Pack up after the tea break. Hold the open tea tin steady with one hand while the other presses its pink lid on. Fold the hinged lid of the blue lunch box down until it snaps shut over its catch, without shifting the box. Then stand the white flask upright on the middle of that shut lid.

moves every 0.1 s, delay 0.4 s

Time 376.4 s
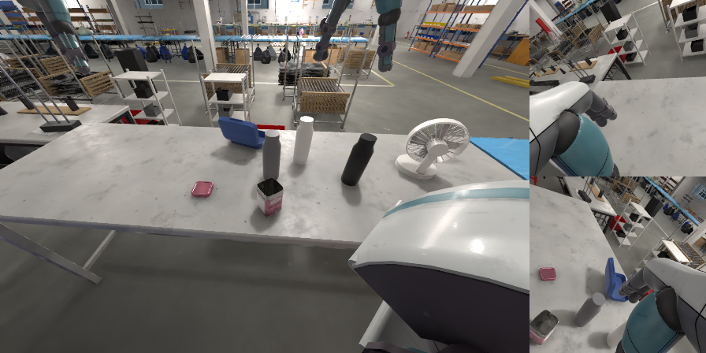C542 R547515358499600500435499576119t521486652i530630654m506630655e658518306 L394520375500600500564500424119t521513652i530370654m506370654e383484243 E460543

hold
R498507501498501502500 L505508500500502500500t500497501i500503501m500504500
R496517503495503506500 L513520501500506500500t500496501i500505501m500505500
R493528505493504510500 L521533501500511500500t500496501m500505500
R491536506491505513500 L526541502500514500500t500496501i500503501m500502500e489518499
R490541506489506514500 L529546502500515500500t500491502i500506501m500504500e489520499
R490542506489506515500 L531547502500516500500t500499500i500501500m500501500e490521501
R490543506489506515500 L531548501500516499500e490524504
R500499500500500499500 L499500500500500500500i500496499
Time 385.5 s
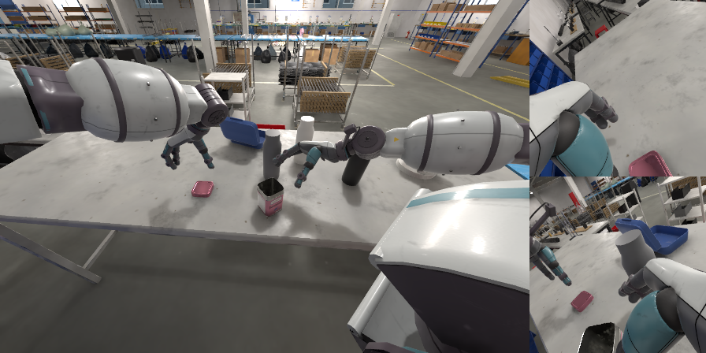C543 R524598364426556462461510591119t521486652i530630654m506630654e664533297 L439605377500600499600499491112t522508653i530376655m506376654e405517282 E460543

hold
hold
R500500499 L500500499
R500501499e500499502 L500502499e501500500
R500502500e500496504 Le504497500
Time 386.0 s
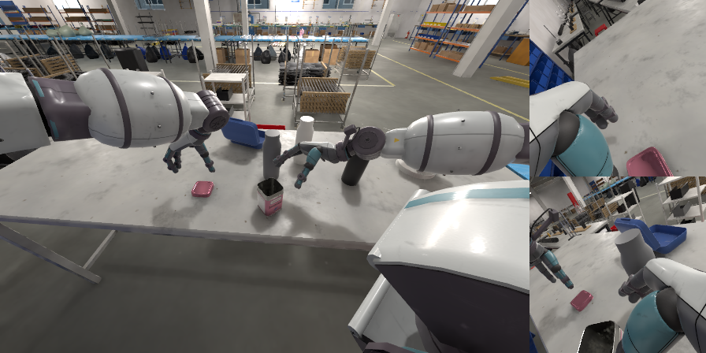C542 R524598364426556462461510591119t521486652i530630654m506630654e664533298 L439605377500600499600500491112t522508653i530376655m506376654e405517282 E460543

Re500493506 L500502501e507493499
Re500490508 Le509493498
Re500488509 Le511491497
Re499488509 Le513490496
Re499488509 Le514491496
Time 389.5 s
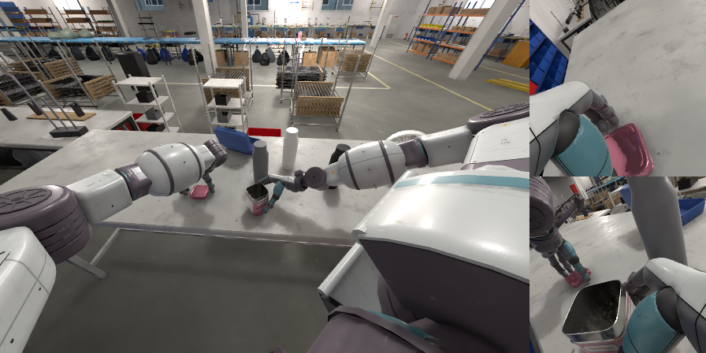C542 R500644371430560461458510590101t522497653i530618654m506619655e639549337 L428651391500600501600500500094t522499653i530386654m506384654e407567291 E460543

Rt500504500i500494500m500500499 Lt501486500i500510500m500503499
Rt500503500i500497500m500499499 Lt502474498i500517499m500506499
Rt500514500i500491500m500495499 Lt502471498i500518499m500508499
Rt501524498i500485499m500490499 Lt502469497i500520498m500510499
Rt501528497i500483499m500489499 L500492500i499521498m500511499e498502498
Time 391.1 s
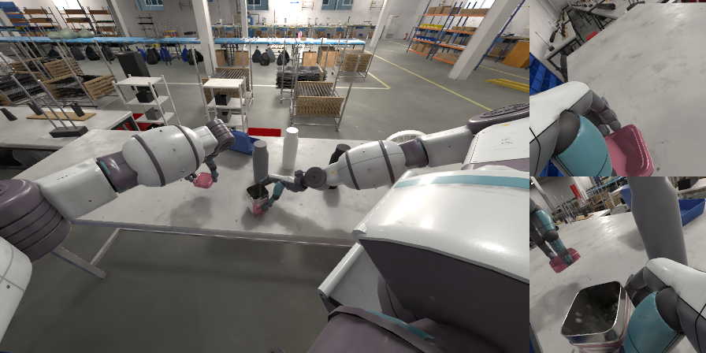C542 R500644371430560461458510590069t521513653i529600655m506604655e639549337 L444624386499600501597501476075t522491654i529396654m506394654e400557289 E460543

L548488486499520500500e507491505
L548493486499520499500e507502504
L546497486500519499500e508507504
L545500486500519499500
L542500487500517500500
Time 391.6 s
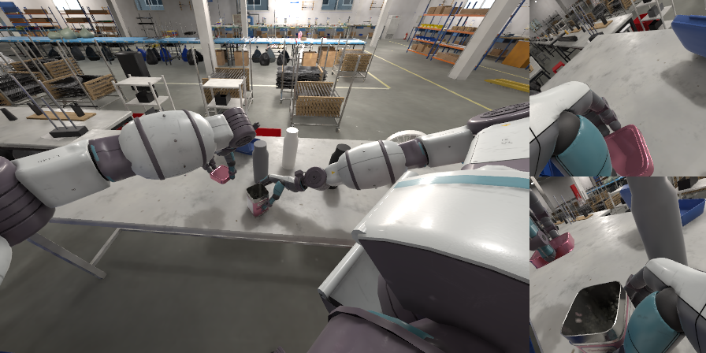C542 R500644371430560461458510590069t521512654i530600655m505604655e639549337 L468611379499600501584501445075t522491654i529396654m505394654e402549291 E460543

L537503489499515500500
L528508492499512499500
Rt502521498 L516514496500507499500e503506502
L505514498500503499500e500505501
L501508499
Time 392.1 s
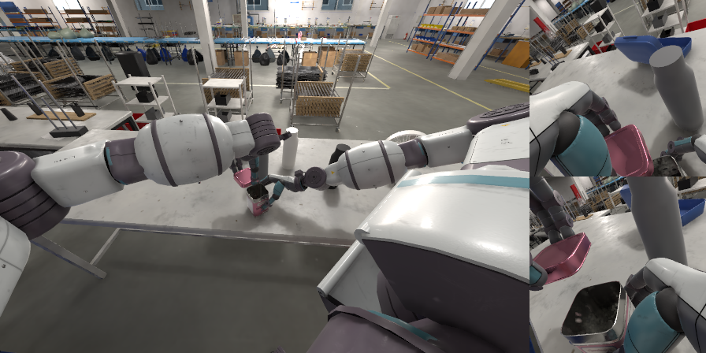C542 R499644372430560461458510590069t521512654i530600655m505604655e639549337 L491610372499600501561501421075t522491654i529396654m505394654e407551294 E460543

hold
hold
hold
L499502500
L499504501e501510499
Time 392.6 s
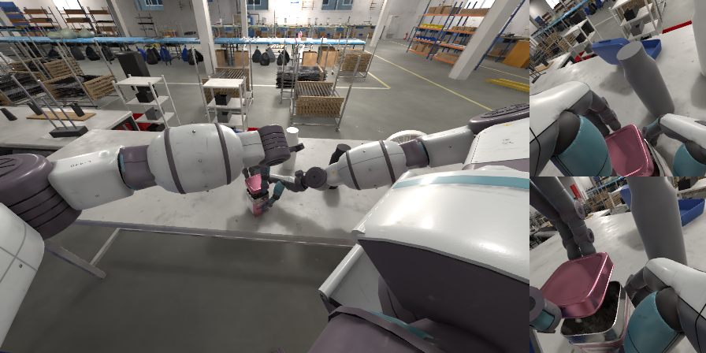C542 R500644371430560461458510590069t522512654i530600655m506603655e640549337 L497615370500600500553500415075t522491654i529396654m505394654e408553294 E460543

L499505501500500501500e501516498
L500506500e501517498
L500506500500501501500e501513499
L499506500
L499505500501500501500
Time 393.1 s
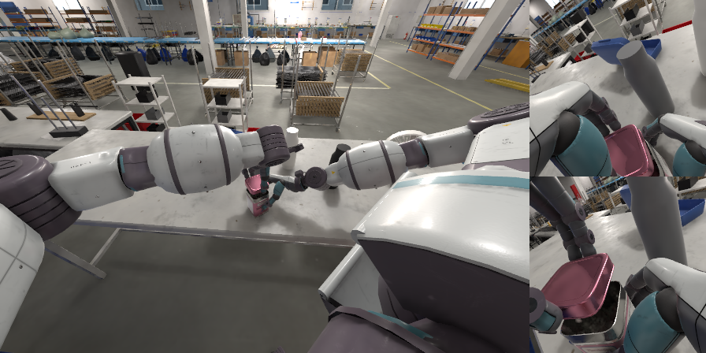C542 R500644371430560461458510590069t522512654i530600655m505603655e639549337 L497616370500600500554500416075t522491654i529396654m505394654e408556294 E460543

L499505500501500501500
R500500500 L500506500
L499506500500500501500
L499506500
L500505500500501501500
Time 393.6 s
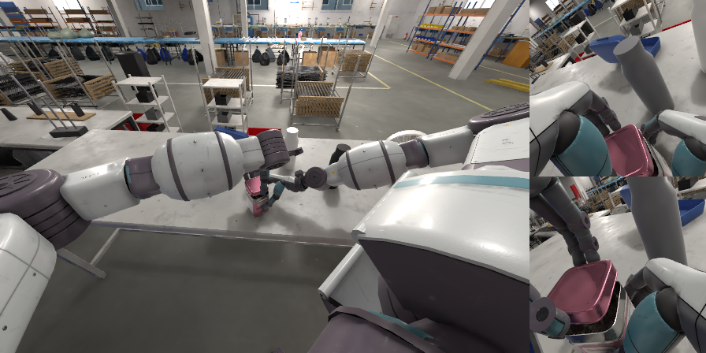C542 R500644371430560461458510590069t522512654i530600655m505603655e639549337 L497619370498600501553502415075t522491654i529396654m505394654e409560294 E460543

L500505500t500470496
L500506500e501510498
Rt500521498m501492499 L500506500e501517497
L500506500e502518497
L500507500e501515498
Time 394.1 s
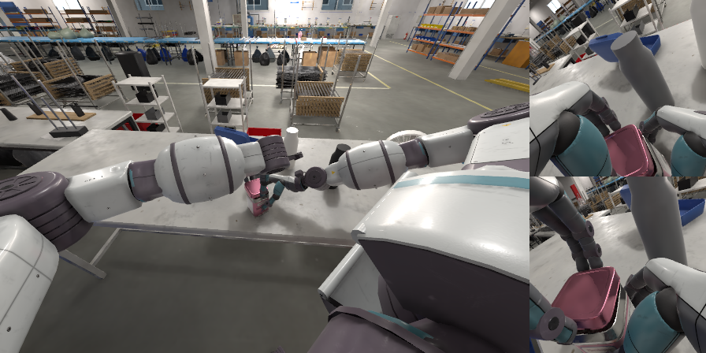C542 R500644371430560461458510590069t522512654i530600655m505603655e639549337 L496622370496600501552503415075t522491654i529396654m505394654e409561294 E460543

L500509500e501509498
L500511500t503470497
L500500500
hold
R500500501
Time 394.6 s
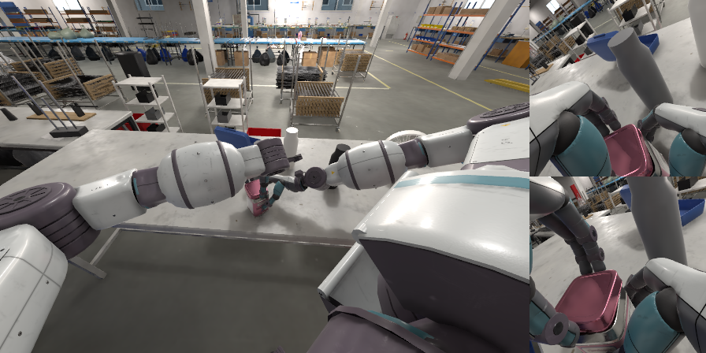C542 R500644372430560461458510590069t522512654i530600655m506604655e639549338 L496623371497600501552502415075t520491653i529396654m505394655e409568293 E460543

hold
hold
hold
L501501499500498501500
L502501498500497501500
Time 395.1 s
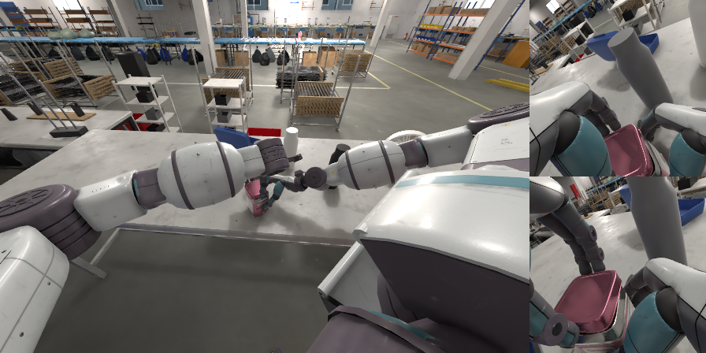C542 R500644372430560461458510590069t522512654i530600655m506604655e639549337 L496623370497600501552502415075t521491653i529396654m505394655e409568293 E460543

hold
L501501500500499500500
hold
hold
hold
L501503500
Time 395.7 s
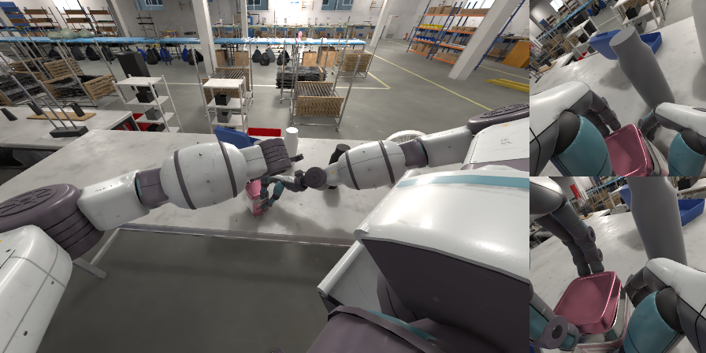C542 R500644372430560461458510590069t522512654i530600655m506604655e639549337 L497623370496600501554503416075t521491653i529396654m505394655e410568293 E460543

L501504500
Rt502521498 L500505500
L500507500
L501508500
L500500501t501470497
L500500500
Lt503470497
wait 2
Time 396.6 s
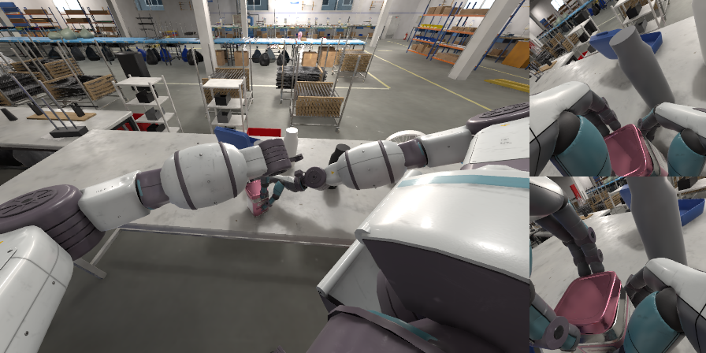C542 R499644372430560461458510590069t522512654i530600655m506604655e639549338 L497623370497600501555502416075t520491653i529396654m505394655e410569293 E460543

hold
hold
L501502500
L501503500
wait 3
L501501500
L501501501
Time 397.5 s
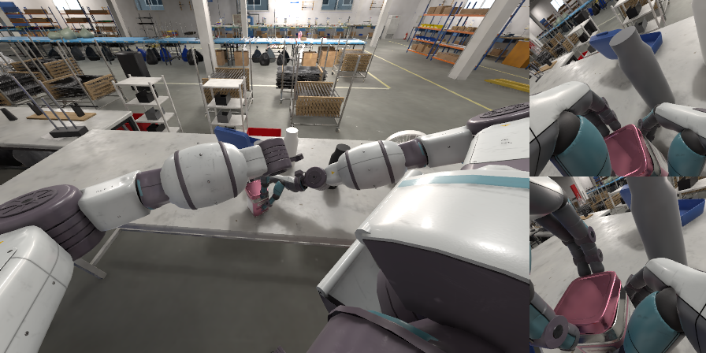C542 R500644372430560461458510590069t522512654i530600655m506604655e639549337 L497623370496600500555502416075t520491653i529396654m505394655e410569293 E460543

L501501500
L501500499
hold
L499500499
L498499500
L498500500
L499502500
L500504500
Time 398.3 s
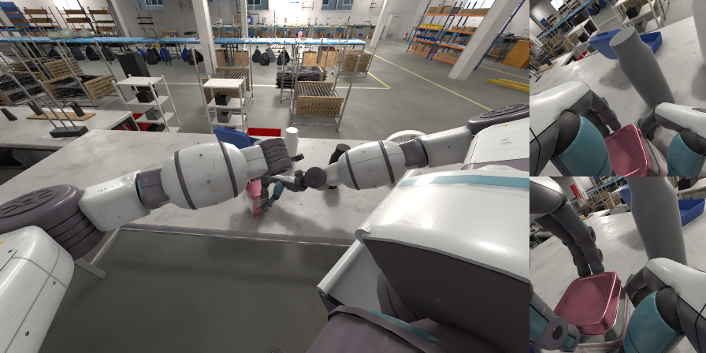C542 R500644372430560461458510590069t522512654i530600655m506604655e639549337 L497623370496600500555502416075t521491653i529396654m505394655e410569293 E460543

L500504500
L500504500
L500504501
L500502502
L500502502
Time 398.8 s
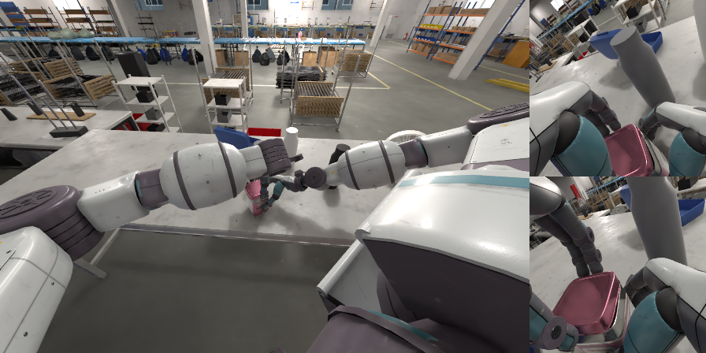C542 R499644372430560461458510590069t522512654i530600655m506604655e639549337 L496623370496600501555502416075t521491653i529396654m505394655e410569293 E460543

L500502502t501470497i500520498
L502501502
hold
L501500501
L502499499
L502500498
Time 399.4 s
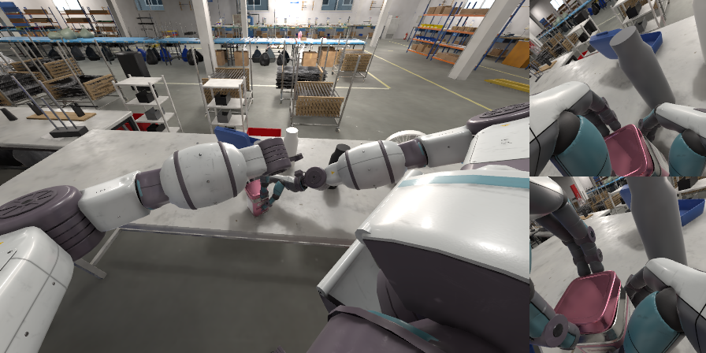C542 R500644372430560461458510590069t522512654i530600655m506604655e639549337 L496623370497600500555502416075t520491653i529396654m505394655e410569293 E460543

L501502499
L500503500
L500504500
hold
L499503500
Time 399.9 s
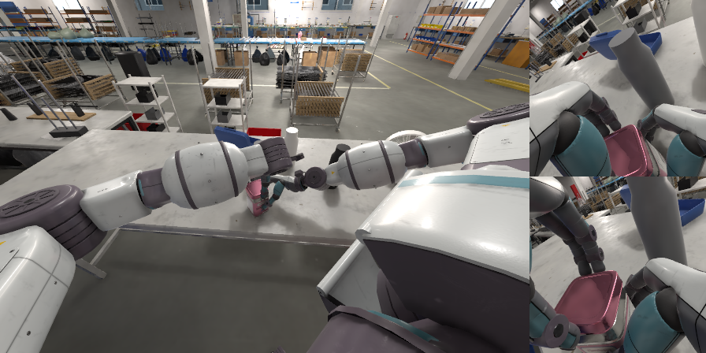C542 R500644372430560461458510590069t522512654i530600655m506604655e639549337 L497623370496600501555502416075t520491653i530396654m506394655e411569293 E460543

L499502499
L500501499
L500501499
L499500498
L498500497
L499502499t503470497
hold
L500502501
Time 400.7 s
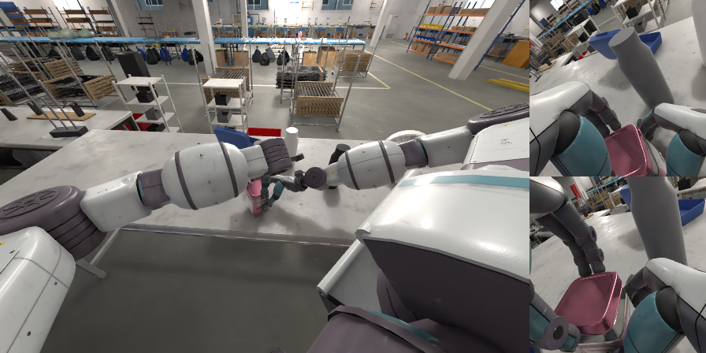C542 R500644372430560461458510590069t522512654i530600655m506604655e639549337 L497623370497600500555502416075t520491653i530396654m506394655e410569293 E460543

L500503500
hold
L500503500
L500504500
hold
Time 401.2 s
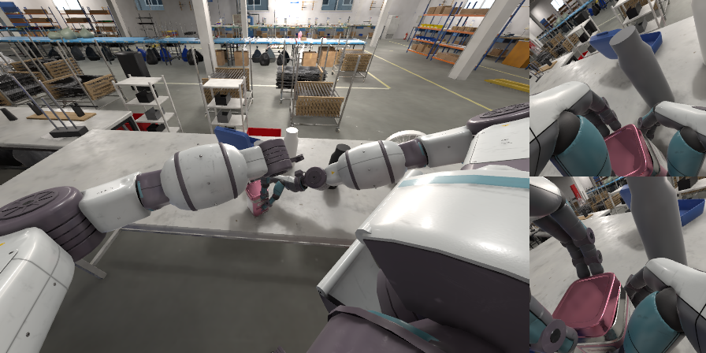C542 R500644372430560461458510590069t522512654i530600655m506604655e639549337 L497623369496600501555503416075t520491653i530396654m506394655e410570293 E460543

L500504500501500501500
Rt503522497 L500503500502499501500
L500505500502499501500
L499505500501499500500
Rt502520498i499488498 L499505501500499499500m500505499
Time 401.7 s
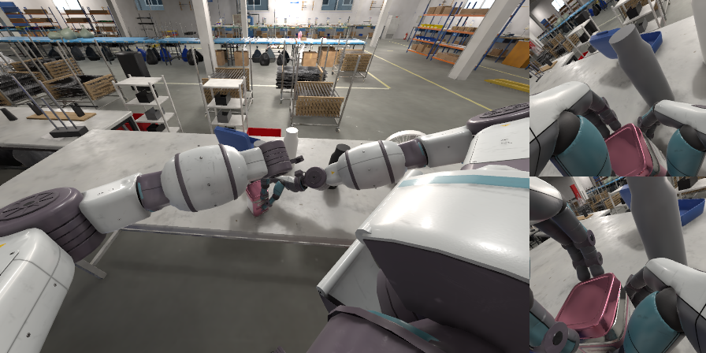C542 R500644372430560461458510590069t522512654i530600655m506604655e639549337 L497624369496600501555503416074t520491653i530396654m506396655e410570293 E460543

L499506501t503473497
Rt501519499m500493500 L500507500500499500500t503474498i500519499
Rt502518499i499488499 L500507500501498502500t503475498m501504500
L499507501502498502500i500518498
Rt502519498 L499507501502499502500
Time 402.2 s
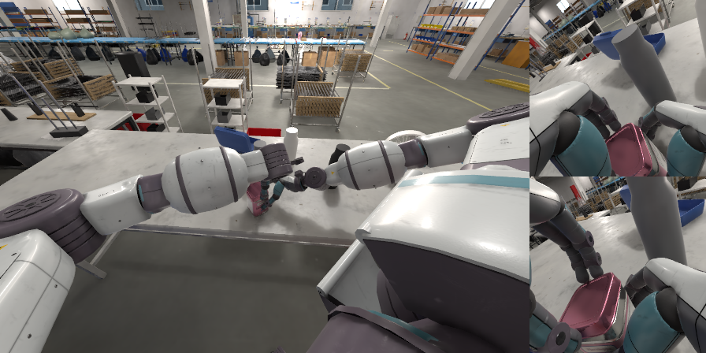C542 R499644372430560461458510590069t523513653i530601654m506604655e639549338 L497624369497600503557505418072t520489653i530396654m505398654e410571293 E460543

hold
hold
L499506501499500500500
L499505501
L499504501t504476498
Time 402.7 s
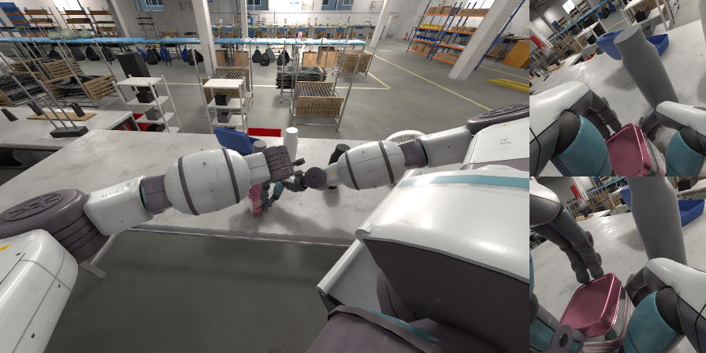C542 R499644372430560461458509590070t522513653i529601654m506604655e639549338 L497625369494600506558508419072t520489653i530396654m506397654e411571293 E460543

hold
L499503501
hold
hold
Lt503479499i499516499
Lt503480499i499515499
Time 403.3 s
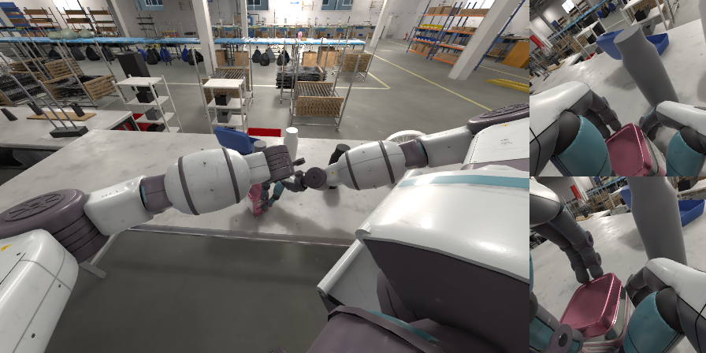C542 R500644372430560461458509590070t522513653i529601654m506604655e639549338 L497624369495600505558507419072t520489653i530396654m506397654e411571293 E460543

Lm500502499
Lt503481499i499514499
hold
L500503501
hold
Rt500518498i500488499m500492499 L499504501
L499503501
L500502500
L500502501
L500501500
hold
L499502499t501478498i501515499m500507500
L498502501t500483498
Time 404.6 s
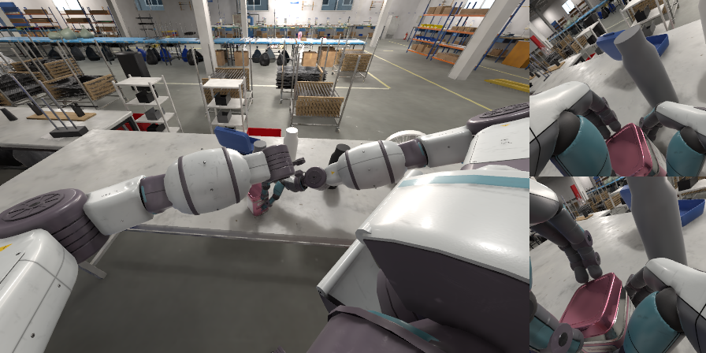C542 R500644372430560461458510590070t522513653i529601654m506604655e639549337 L497624369495600505558507419071t521489653i529397654m506398654e411571293 E460543

Lt500487499i500512499m500502500
L498501502t500491499i500510499m500499500
L499500503t500494500i500508500m499497501
Lt500496500i500506500m499497501
Rt498518499 Lt500496500i500504500m500497500
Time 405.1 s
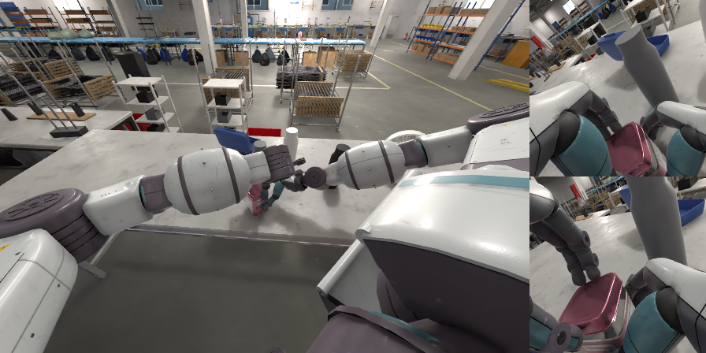C542 R499644372430560461458510590069t524513653i529601655m506604655e639549338 L497623369495600505558508419062t522484653i530400655m506404654e411571293 E460543

L501500502t500496500i500502500
Lt500496500
L501502501
R500501499t497519498i500487499m501492499 L500503500t501493500i500503500
Lt501492500m500501500
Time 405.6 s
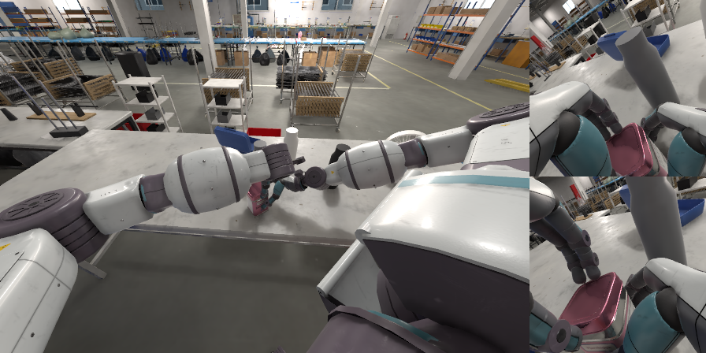C542 R500644372430560461458510590069t524513653i529601655m506604655e639549337 L496623369495600505558507419066t522487653i530402655m506400654e411571293 E460543

L500503501t501491500i500504499
L500503502t501493500
L501501502
L501501501
L500502500t501491500
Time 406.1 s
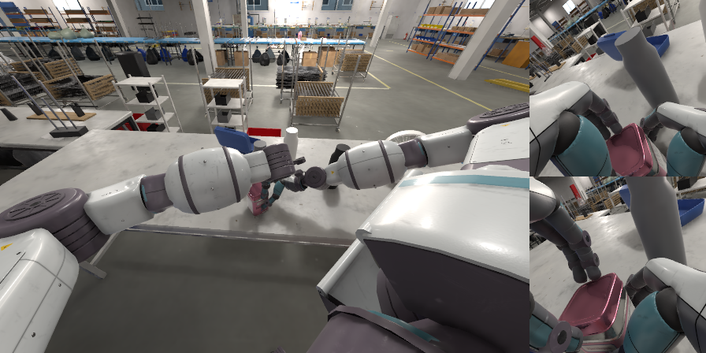C542 R500644372430560461458510590069t523513653i530601655m506604655e639549338 L497623369494600505558507419066t522487653i530402655m506400654e411571293 E460543

L499502500
L499502501i500505500
L499503501
hold
L500503500
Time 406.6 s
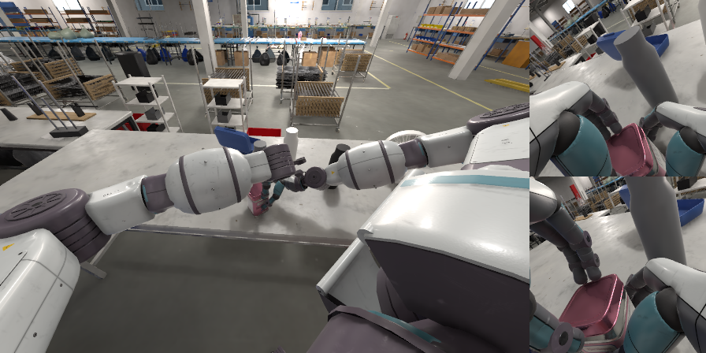C542 R500644372430560461458510590069t522513653i530601655m506604655e639549337 L497624369495600505558507419066t522487653i530401654m506401654e411571293 E460543

L500504500
Lt499493499
L499504501500499501500
L499505501t499493500i500504500
L500506501501499501500
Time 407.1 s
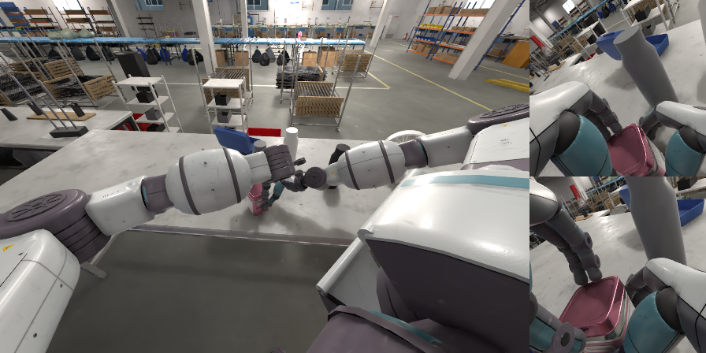C542 R500644372430560461458510590069t522513653i530601655m506604655e639549337 L497624369495600505558507419065t523487653i530401655m506401654e412572293 E460543

L500507500501499502500t499493500
L499507500501499502500m500499501
L499506501501499502500m500500501
L499506501502499503500
L499507500503500504500
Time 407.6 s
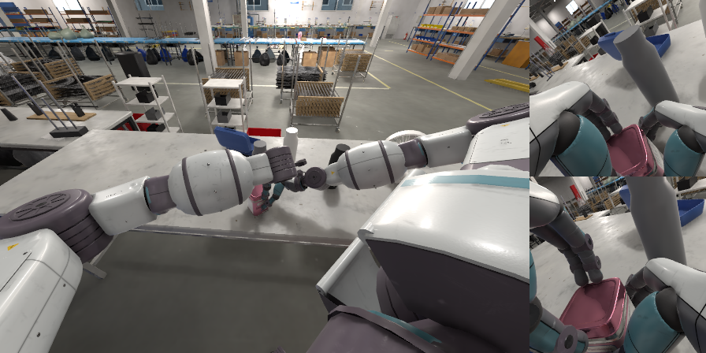C542 R500644372430560461458510590069t522513653i530601655m506604655e639549338 L497625369492599507559510420066t522487653i530402655m506401653e413572294 E460543

L499507500502500503500
L498506501
L498506502
hold
L498507501
